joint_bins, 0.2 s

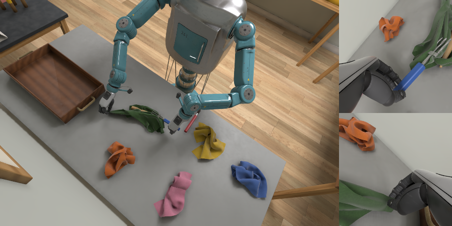R joints 71 17 -86 53 32 -42 60, 684 -146 830, 14 0 -99, 99 0 14, 0, tips 17 42 123, 21 56 124, 5 57 124. L joints 57 38 -54 92 47 -80 36, 538 224 884, -26 3 -97, -96 9 26, 12, tips 16 -32 124, 22 -60 126, 4 -58 125. Torso joints 325. Base. Camera 949 357 1792, -44 -20 -87, -60 79 12

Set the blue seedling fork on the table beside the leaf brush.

128 128 128 128 128 128 128 1 128 128 128 128 128 128 128 128 128 130 128 128 123 133 140 106 1 128 128 128 127 129 128 128 127 128 128 128 128 128
